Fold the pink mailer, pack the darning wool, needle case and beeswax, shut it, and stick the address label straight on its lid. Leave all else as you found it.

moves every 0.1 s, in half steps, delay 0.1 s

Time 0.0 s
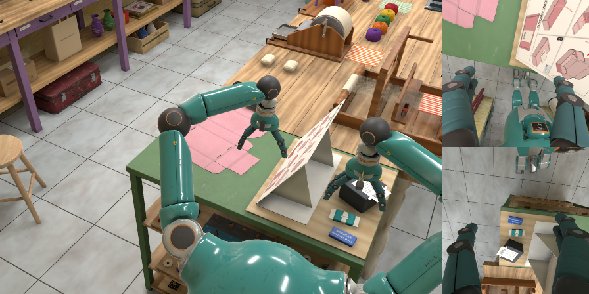C539 R597723467500600500407500535126t500425646i512574647m488574647e645687414 L541736538501600501594499465126t500575645i512426647m488426647e472692510

hold
R499492497e488476481 L501490498e500506506
R497476497e464434450 L499472497503500499500e499510515
R496456494503500499500e442400429 L499452497e502502513
R498446495504500499500e442400435 L497442497503500499500e506492508
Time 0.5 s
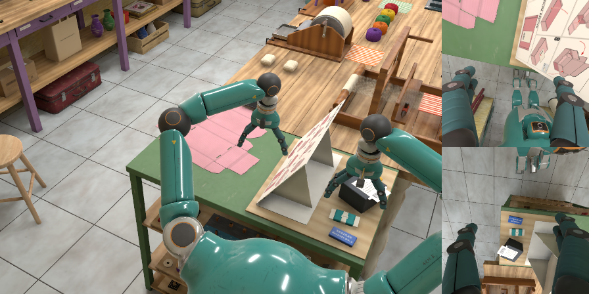C539 R596718466500600501406500535126t500425646i512574647m488574647e638675406 L541730538502600502594499465126t500575645i512426647m488426647e472693512

R501446498e464424462 L499444497e510486501
R503458503e488450492 L501460503e513486498
R504476506497500501500e500464506 L504480506e514490496
R504498508496500501500e504482512 L504502508497500501500e512508502
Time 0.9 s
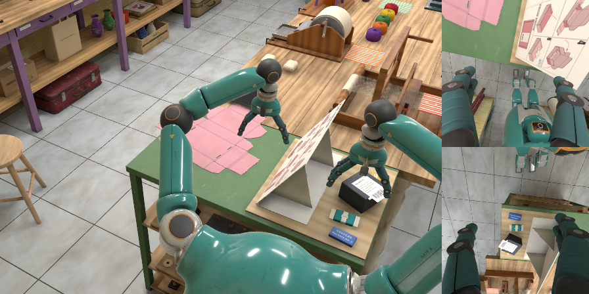C539 R597708466500600501406500535126t500425646i512574647m488574647e633663401 L541721538502600502594499465126t500575645i512426647m488426647e474690512

R502506507 L501510504497500501500e507514505
L499512502
hold
hold
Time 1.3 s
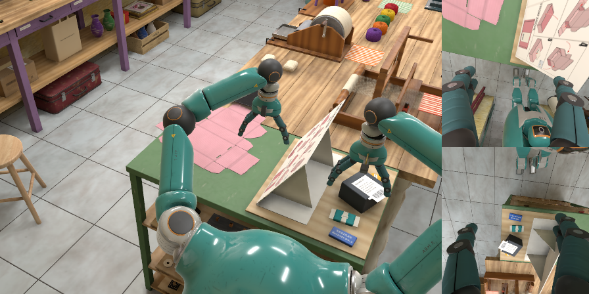C539 R597709467500600500406500535126t500425646i512574647m488574647e634662403 L541722538501600500594499465126t500575645i512426647m488426647e475692513

hold
B500501500
B500503499
B500505499
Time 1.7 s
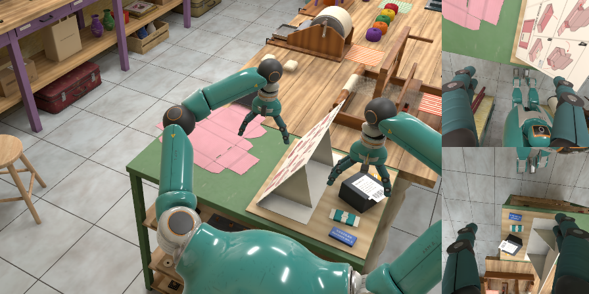C539 R596709467500600500407500536126t500425646i512574647m488574647e633662403 L541722538501600501594499465126t500575645i512426647m488426647e475691513

B500507498
B500508498
B500510497
B500513497
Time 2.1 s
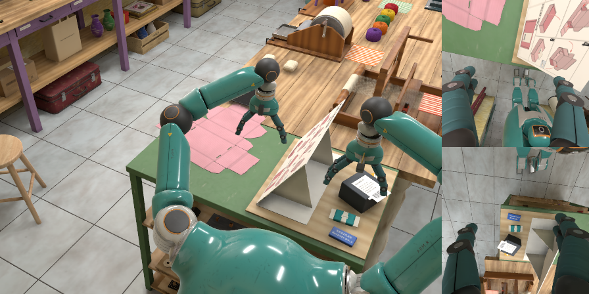C539 R594709468500600500407500536126t500425646i512574647m488574647e630662403 L538722540501600501593499464126t500575645i512426647m488426647e472691514

B501515496
L497500501 B501517496
B500518496
B500520495
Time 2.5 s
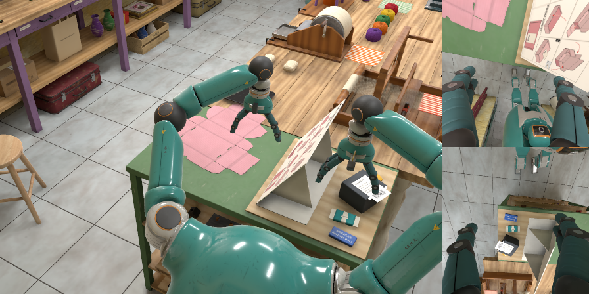C539 R587709470500600500407500537126t500425646i512574647m488574647e623662405 L532722543501600501593499463126t500575645i512426647m488426647e467691518

B500522494
B501524494
B501525494
B501527493
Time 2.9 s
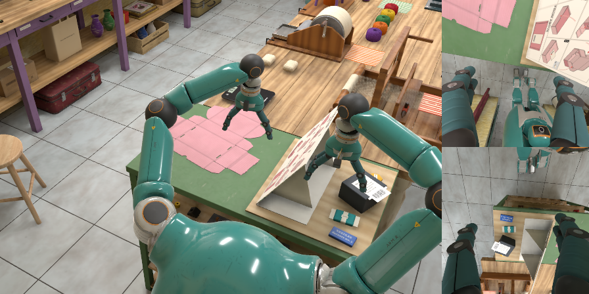C539 R580709472500600500408500539126t500425646i512574647m488574647e614662407 L526722546501600501592499462126t500575645i512426647m488426647e460691523

B500528493
B500530493
B501531492
B501532492
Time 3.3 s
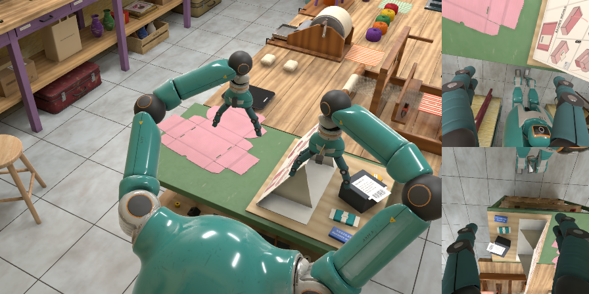C539 R569709476500600500409500541126t500425646i512574647m488574647e602662410 L518722550501600501591499460126t500575645i512426647m488426647e451691529

B501533492
B501535491
B501536490
B501537491
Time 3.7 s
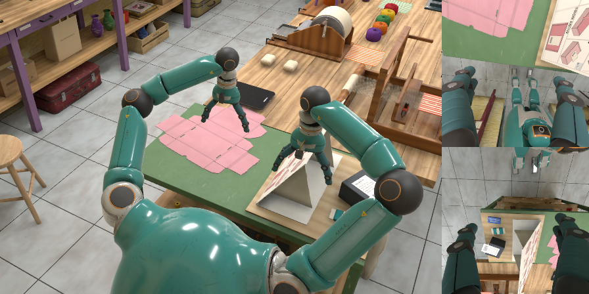C539 R556709481500600500410500544126t500425646i512574647m488574647e589662413 L506722557501600501590499457126t500575645i512426647m488426647e440691537

B501537491
B501538490
B501539490
B501540490
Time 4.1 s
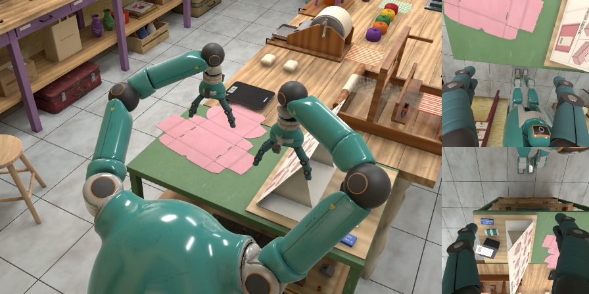C539 R545709486500600500411500546126t500425646i512574647m488574647e574662418 L497722563501600501589499455126t500575645i512426647m488426647e429691545

B501540490
B501541490
B501541490
B501541490
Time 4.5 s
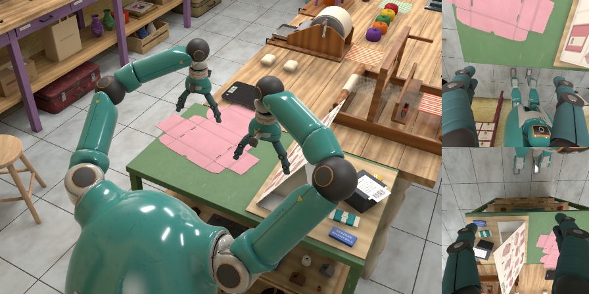C539 R529709493500600500413500549126t500425646i512574647m488574647e558662423 L484722572501600500587499452126t500575645i512426647m488426647e417691555

B501541490
B501541489
B501541489
B501541490
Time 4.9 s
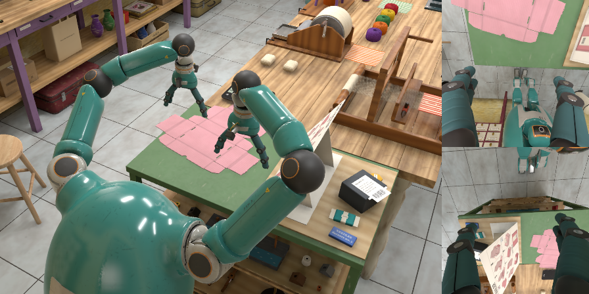C539 R517709499500600500414500551126t500425646i512574647m488574647e542662429 L475722579501600500586499449126t500575645i512426647m488426647e406691565

B501541490
B501540490
B501539490
B501539490
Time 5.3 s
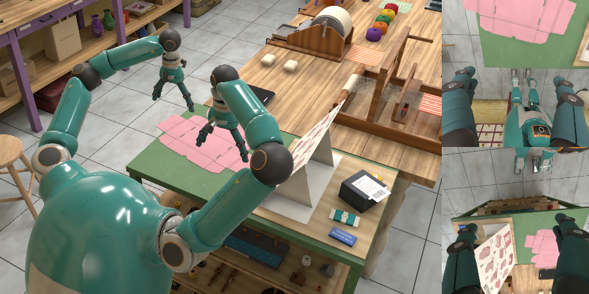C539 R504709506500600500416500554126t500425646i512574647m488574647e527662435 L464722587501600500585499447126t500575645i512426647m488426647e394691575

B501538490
B501537491
B501536491
B501536491
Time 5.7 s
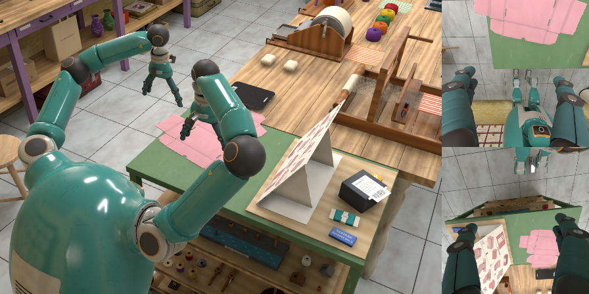C539 R490709513500600500417500557126t500425646i512574647m488574647e513662441 L453722596501600500583499444126t500575645i512426647m488426647e384691585

B501535491
B501533492
B501532492
B500531492
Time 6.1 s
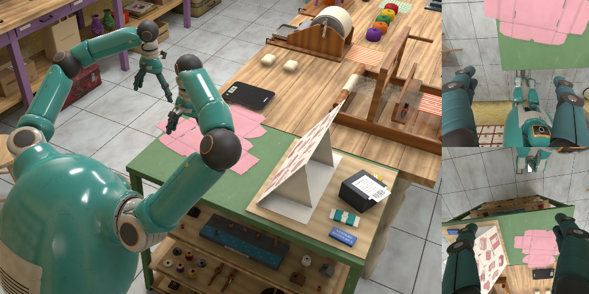C539 R481709519500600500419500558126t500425646i512574647m488574647e500662447 L445722602501600500582499442126t500575645i512426647m488426647e376691594

B500529493
B501527493
B501526493
B500525494
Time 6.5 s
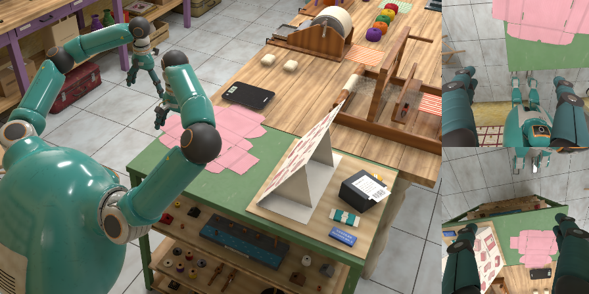C539 R471709525500600500420500560126t500425646i512574647m488574647e490662452 L438722609501600500580499440126t500575645i512426647m488426647e369691602

B500523495
B501521495
B501519495
B500518495
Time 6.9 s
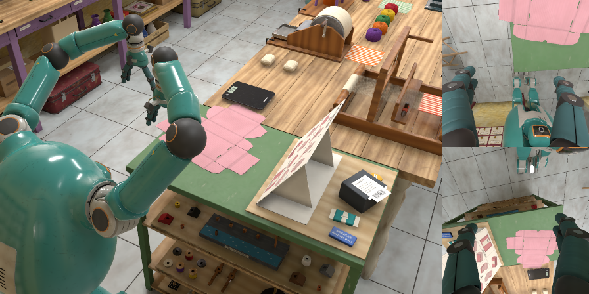C539 R466709529500600500421500561126t500425646i512574647m488574647e482662457 L433722614501600500579499439126t500575645i512426647m488426647e363691608

B500516496
B500514497
B500512497
B500510497
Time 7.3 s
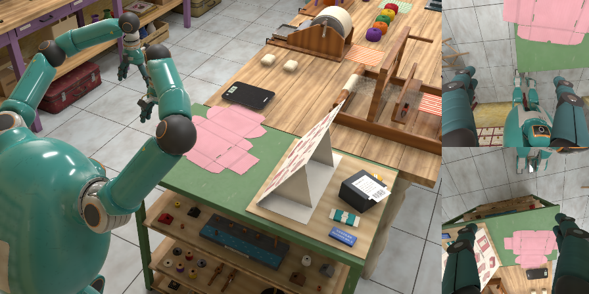C539 R461709532500600500422500562126t500425646i512574647m488574647e477662459 L429722617501600500579499438126t500575645i512426647m488426647e359691612

B501508498
B500506499
B500504499
hold
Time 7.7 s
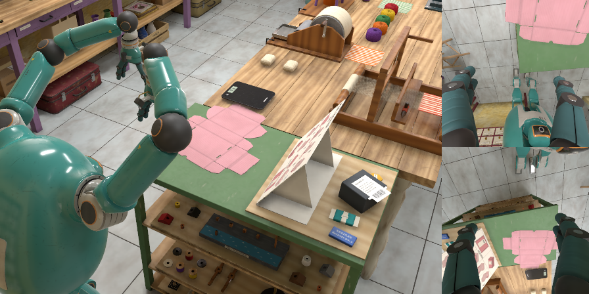C539 R459709533500600500422500563126t500425646i512574647m488574647e475662461 L428722618501600500578499438126t500575645i512426647m488426647e358691614

R501500498
hold
hold
hold
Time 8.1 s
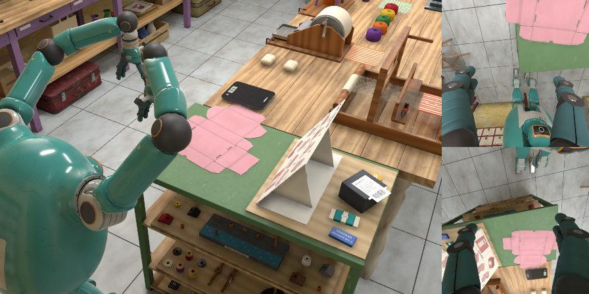C539 R459709533500600500422500563126t500425646i512574647m488574647e475662461 L428722618501600500578499438126t500575645i512426647m488426647e358691614

Rt500501500i500499500m500499500 L509528529510500495500e491496501
Rt500510500i500490500m500490500 L522554558518500491500e488504504
Rt500512500i500488500m500488500 L526564570522500491500
Rt500511500i500489500m500489500 L526566570523500489500
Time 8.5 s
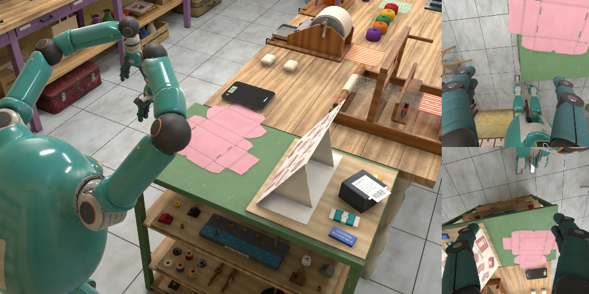C539 R459709533500600500422500563115t500433646i512565647m488565647e475662460 L432731629506599511578503438126t500575645i512426647m488426647e357693615

Rt500508499i500490499m500490499 L525564568523500489500
Rt500506500i500496500m500496500 L525564568523498489500
Rt500506500i500496500m500496500 L527564569524498487500e500542513
Rt500501501i500498500m500498500 L527566569524500487500
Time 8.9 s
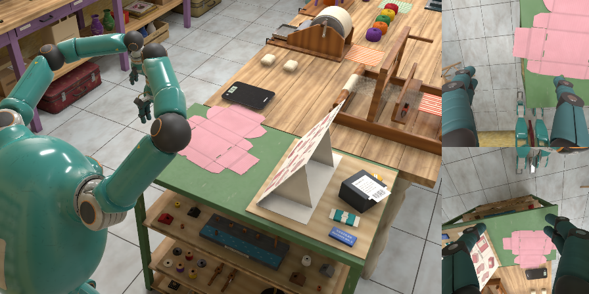C539 R459709533500600500422500563098t500442646i512557647m488557647e474662460 L438745644513595528579506439126t500575645i512426647m488426647e357701618

Rt500507502i500489501m500489501 L526566570525500490500
Rt500501500i500497500m500497500 L526564570525500490500
Rt500502499 L527564569523500489500
Rt500507499i500495500m500495500 L527566569523500489500
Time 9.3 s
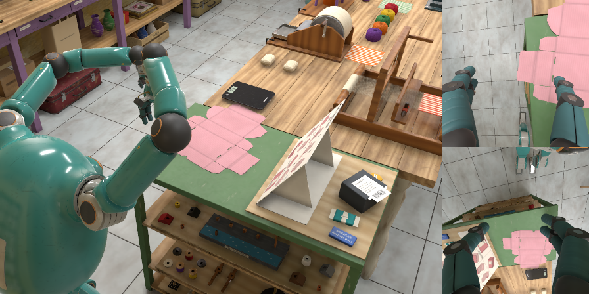C539 R459709533500600500422500563090t500445646i512552647m488552647e475662460 L444761661521587545580511441126t500575645i512426647m488426647e358709619

Rt500500499i500502499m500502499 L526566570524498487500
Rt500505500i500496500m500496500 L526566570524498487500
Rt500497500i500504500m500504500 L526566570523500489500
L526562566523500489500
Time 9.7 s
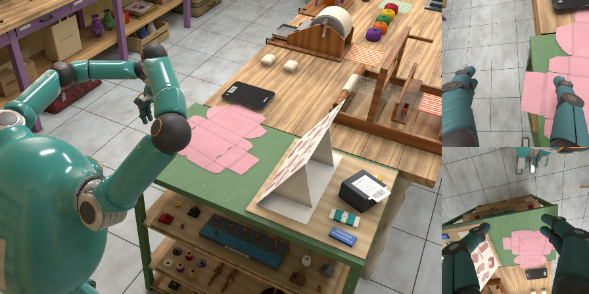C539 R459709533500600500422500563084t500449646i512550647m488550647e475662460 L449773675526578557581514443126t500575645i512426647m488426647e363719618

Ri500503500m500503500 L515540541515500493500
hold
hold
hold
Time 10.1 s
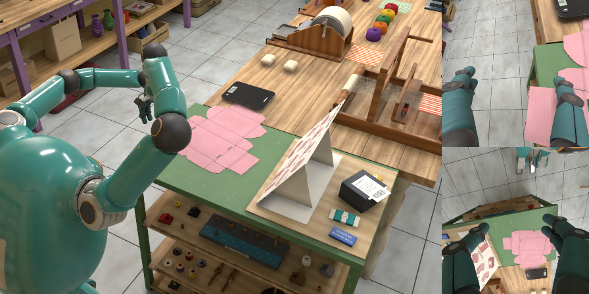C539 R459709533500600500422500563090t500446646i512553647m488553647e474662460 L451778680529573562581516444126t500575645i512426647m488426647e365723618

hold
R503500499
R506498496501498498500
R511496493503496499500
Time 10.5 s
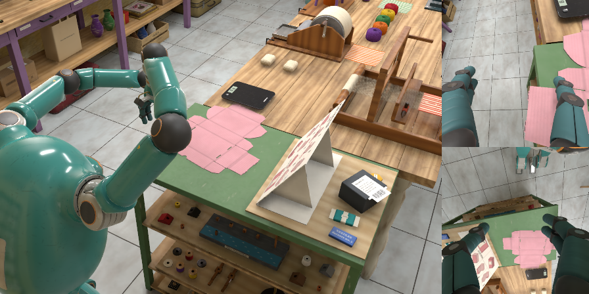C539 R460709533501600500422500562090t500446646i512553647m488553647e475662460 L451778680529573562582516444126t500575645i512426647m488426647e365723618

R517494489503494497500e500500481
R523492483503494497500e496500473
R526490479504492495500e498502468
R532492475504488495500e502506465
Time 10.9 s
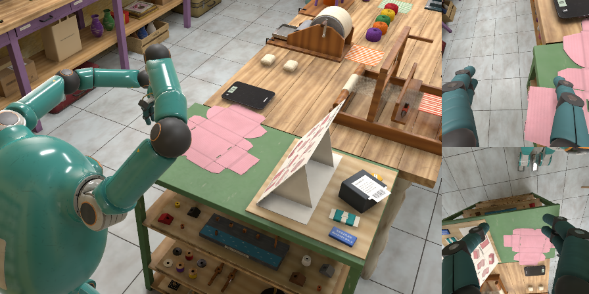C539 R464707529503600503419501558090t500446646i512553647m488553647e475662455 L451778680529573562582516444126t500575645i512426647m488426647e365724618

R538490471506486494500e502508458
R541492468506484494500e505512455
R542492464506482494500e506516453
R543494462506478494500e506518451
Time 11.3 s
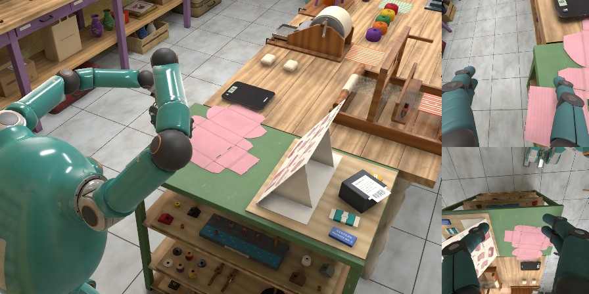C539 R474705521507599509411502546090t500446646i512553647m488553647e476665445 L451778680529573562582515444126t500575645i512426647m488426647e365723618

R542500459504476495500e511524451 L500502500
R542502457504472495500e513528450
R542508459506470496500e514534452
R538514462506466496500e518540455
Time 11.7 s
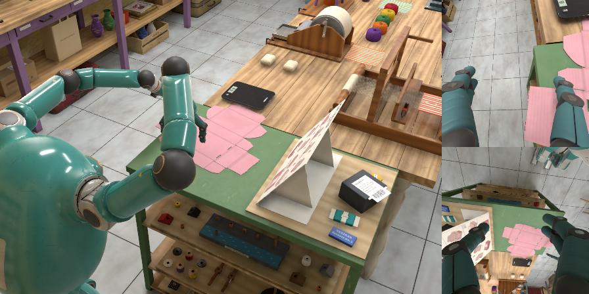C539 R482706513508599514404503529090t500446646i512553647m488553647e478671434 L451778680529573562582515444126t500575645i512426647m488426647e365723618

R535520467506462496500e522546461
R531526473504460495500e524548468
R526530479503456497500e527550476
R519534488503450497500e531552483
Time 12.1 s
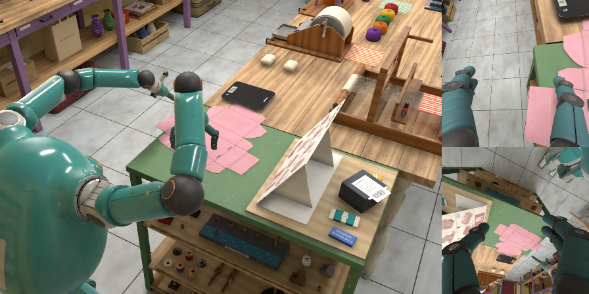C539 R488711507505598520400505499090t500446646i512553647m488553647e484682427 L451778680529573562582516444126t500575645i512426647m488426647e365724618

R515538494504446495500e532554492
R509544503502442494500e536554506
R503550516500438494500e543556517
R499556527500434494500e546556533
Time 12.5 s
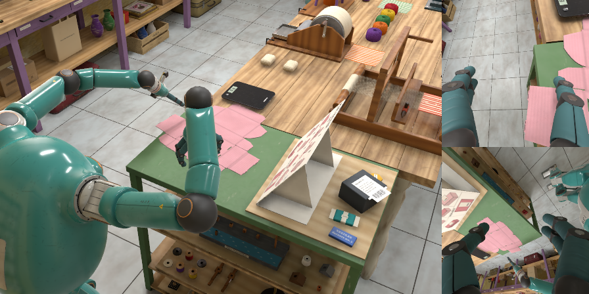C539 R490721508499597523410509457090t500446646i512553647m488553647e492695427 L451778680529573562582516444126t500575645i512426647m488426647e365724618

R495564539498432493500e549560547
R489572551497430490500e552560564
R481572561496430488500e548554580
R471570566494430487500e543548591
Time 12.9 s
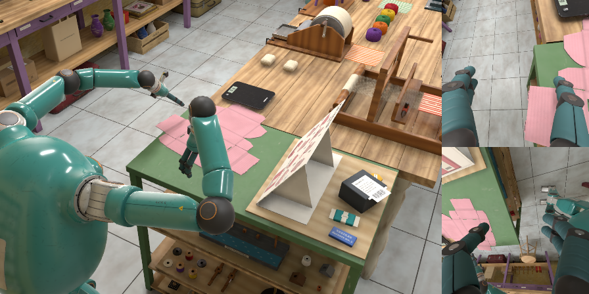C539 R488735519495598519444513418090t500446646i512553647m488553647e503707440 L452777680529573562582515444126t500575645i512426647m488426647e365723618

R464572568492430487500e535544601
R459564564493434483500e523530599
R453558562494436481500e516526601
R449554556492438480500e510522601
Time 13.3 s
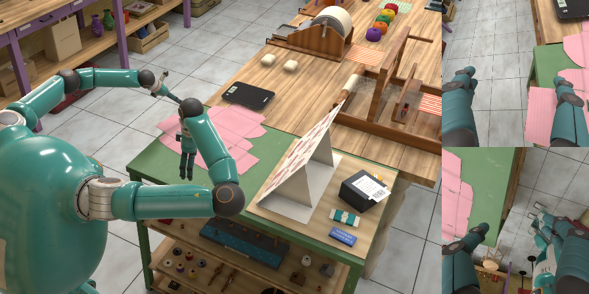C539 R480750533499599510492510401090t500446646i512553647m488553647e509715462 L451778680529573562582516444126t500575645i512426647m488426647e365724618

R449546550492440480500e501512596
R450538546495442479500e493502588
R450536540495446479500e488500585
R453532532494450481500e484498577
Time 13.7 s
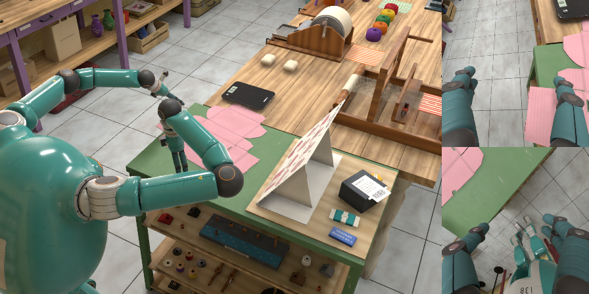C539 R469759543511599506536502407090t500446646i512553647m488553647e508716482 L451778680529573562582515444126t500575645i512426647m488426647e365723618

R459526528494454481500e482496570
R464522526496458482500e480494563
R468520521495464484500e481492555
R471514515496470486500e482492545
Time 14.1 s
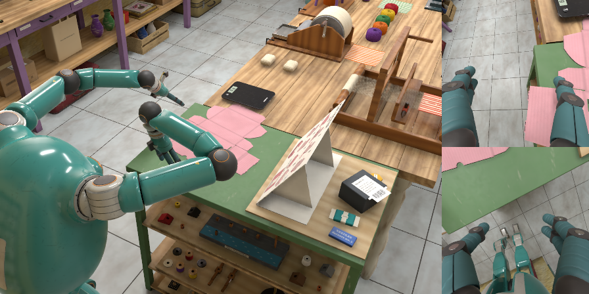C539 R461764549523597507563491423090t500446646i512553647m488553647e504715496 L451778680529573562582516444126t500575645i512426647m488426647e365724618

R477512511498474489500e484494535
R485510507497480490500e487494525
R489506507498486493500
R492504504499492496500
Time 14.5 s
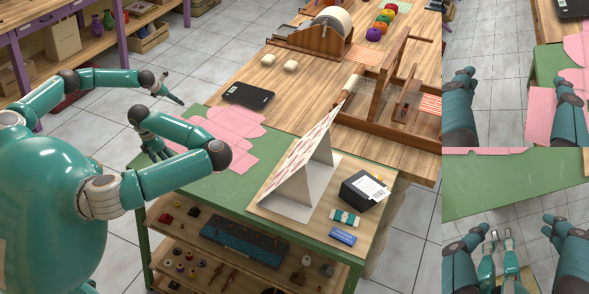C539 R457766551529595509574484434090t500446646i512553647m488553647e502714503 L451778680529573562582515444126t500575645i512426647m488426647e365723618

hold
hold
hold
R538504519503502497500e507478479
R575508539509502493500e513474462
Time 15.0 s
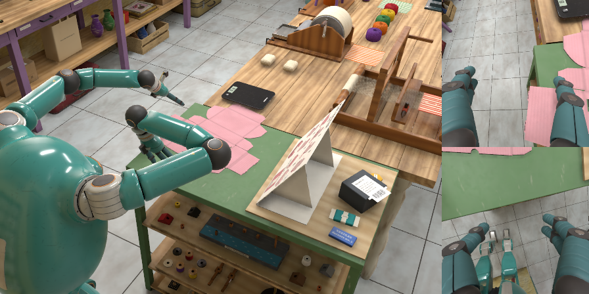C539 R458766551530595509574483435090t500446646i512553647m488553647e502712502 L451778680529573562582516444126t500575645i512426647m488426647e365724618

R590510546511502491500
R588512545511502491500
R589510548510502491500
R589510548510502489500
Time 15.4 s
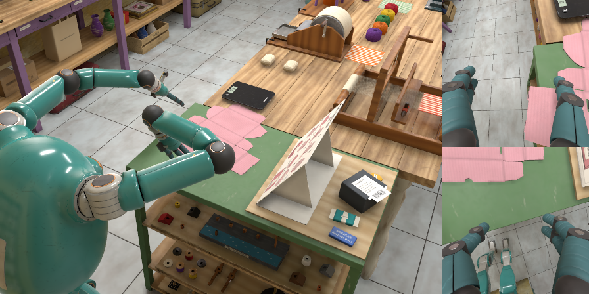C539 R477769561536592515572483432090t500446646i512553647m488553647e505712495 L451778680529573562582516444126t500575645i512426647m488426647e365724618

R589510548512502489500
R589510548512502489500
R590510546512502489500
R588512545512502489500
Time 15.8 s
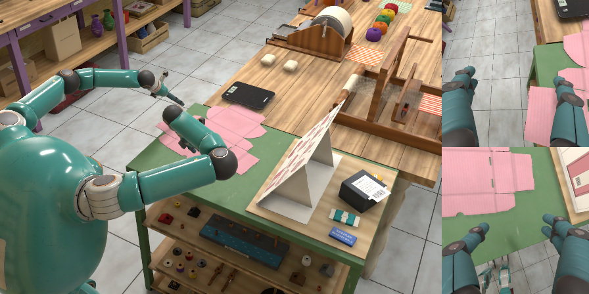C539 R497771571543588521569483430090t500446646i512553647m488553647e506715492 L451778680529573562582516444126t500575645i512426647m488426647e365724618

R589510548512502489500
R587510549511502491500
R587510549511502491500e496510511
R587510547512502489500e495510515
